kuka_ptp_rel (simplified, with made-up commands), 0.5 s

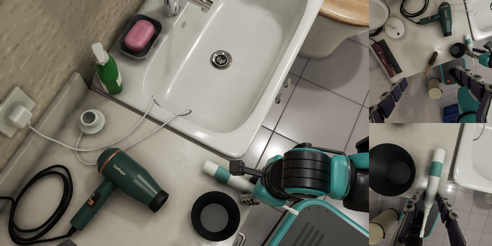R joints -30 43 161 -4 81 21, 463 58 27, 17 3 -99, 17 -98 0, 38. L joints 20 13 107 0 90 -20, 496 344 325, 0 0 -100, 0 -100 0, 116. Torso joints 224. Camera 483 253 827, 23 -26 -94, -78 -62 -2

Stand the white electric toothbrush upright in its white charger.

R: PTP_REL {A1 -0.01, A2 -0.06, A3 -0.09, A4 -0.02, A5 0.06, A6 0.00}
R: GRIP(0.1)
